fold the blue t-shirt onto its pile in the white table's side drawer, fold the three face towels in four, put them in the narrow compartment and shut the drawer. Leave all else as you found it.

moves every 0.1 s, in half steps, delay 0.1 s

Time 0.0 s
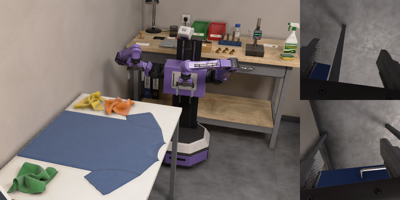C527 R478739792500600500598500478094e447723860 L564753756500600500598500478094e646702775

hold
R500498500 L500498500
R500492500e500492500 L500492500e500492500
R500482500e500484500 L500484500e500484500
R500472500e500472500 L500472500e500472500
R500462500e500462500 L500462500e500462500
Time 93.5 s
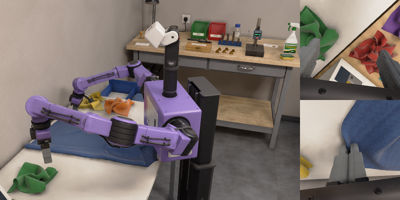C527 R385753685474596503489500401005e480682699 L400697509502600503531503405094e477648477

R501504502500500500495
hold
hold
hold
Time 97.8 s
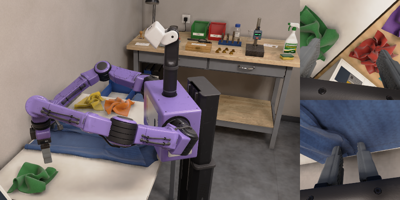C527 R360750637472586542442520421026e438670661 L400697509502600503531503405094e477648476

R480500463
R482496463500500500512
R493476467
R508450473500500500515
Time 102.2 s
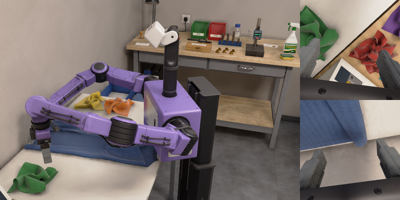C527 R354738600455588514472500404084e435667651 L400697509502600503531503405094e477648476

hold
hold
hold
hold
hold
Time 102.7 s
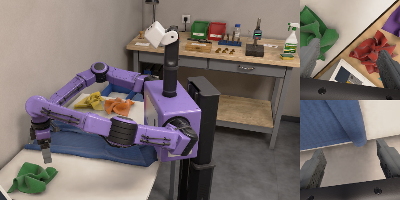C527 R354739599455588514472500404084e435667651 L400697509502600503531503405094e477648476

R487514494500500500497
R472528488500500500496
R461542482
R458546481
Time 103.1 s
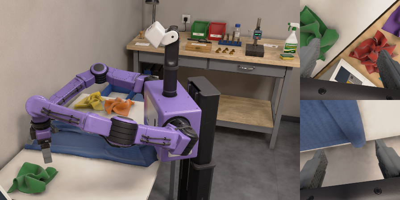C527 R351742598455588514472500404080e433669647 L400697509502600503531503405094e477648476

R469546484
R482542490
R493538496
R498534499
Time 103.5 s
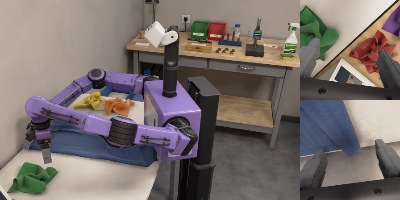C527 R347748596455588514472500404080e432674642 L400697509502600503531503405094e477648476

R499524502
hold
hold
hold
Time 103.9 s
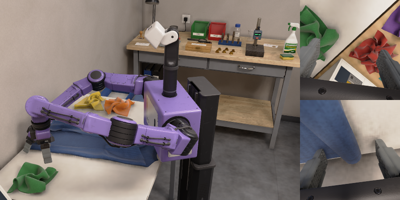C527 R347751596455588514472500404080e432675641 L400697509502600503531503405094e477648476

hold
R499500496500500500493e500508500
R498500491500500500486
R497500489
R495500488500500500494
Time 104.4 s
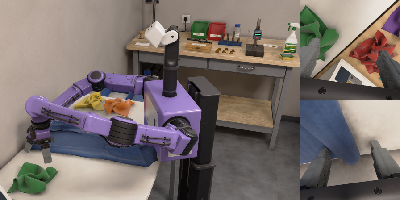C527 R347752596455588514472500404066e431676641 L400697509502600503531503405094e477648476

R495498488
R496496486500500500494
R497492489
R497492489500500500494
